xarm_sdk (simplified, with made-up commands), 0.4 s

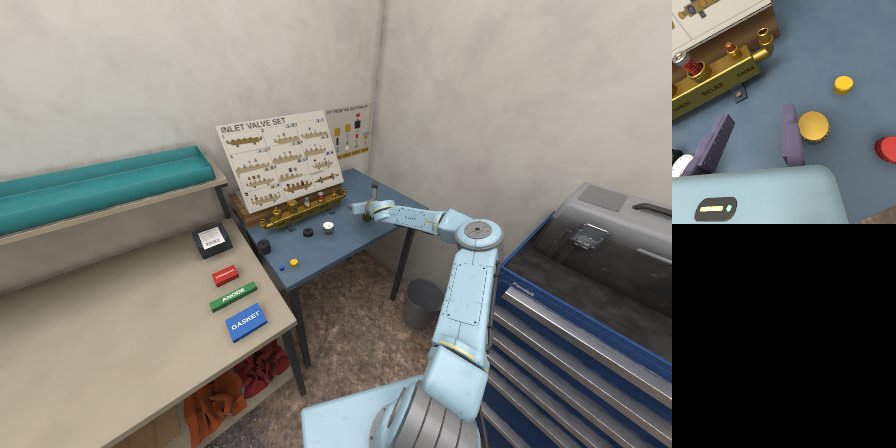R 809 -140 911, 91 9 -40, 8 -100 -4, 60. Head -13 38. Camera 24 165 1460, 76 -18 -62, -23 -97 0
arm.set_servo_cartesian([809.2, -140.5, 911.1, -173.9, -66.4, -0.7])
arm.set_gripper_position(709)
head.move(-13.1, 38.3)

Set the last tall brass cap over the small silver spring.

arm.set_servo_cartesian([805.7, -194.8, 889.7, -180.3, -58.1, -1.7])
head.move(-13.1, 38.2)
